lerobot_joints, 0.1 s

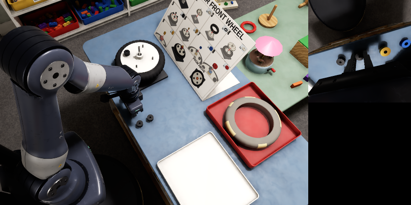R joints -21 30 110 0 41 21, 383 125 17, -1 0 -100, 0 100 0, 23. Torso joints 412. Base. Camera 249 -266 843, 24 41 -88, 86 -51 0
{"j1.pos": -21.1, "j2.pos": 29.9, "j3.pos": 110.2, "j4.pos": 0.1, "j5.pos": 40.6, "j6.pos": 20.8, "grip.pos": 21, "t1.pos": 412.1, "forward.pos": 0.0, "left.pos": 0.0, "turn_left.pos": 0.0}

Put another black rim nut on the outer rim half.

{"j1.pos": -21.0, "j2.pos": 29.4, "j3.pos": 110.0, "j4.pos": 0.1, "j5.pos": 41.2, "j6.pos": 20.7, "grip.pos": 1, "t1.pos": 412.2, "forward.pos": 0.0, "left.pos": 0.1, "turn_left.pos": 0.0}
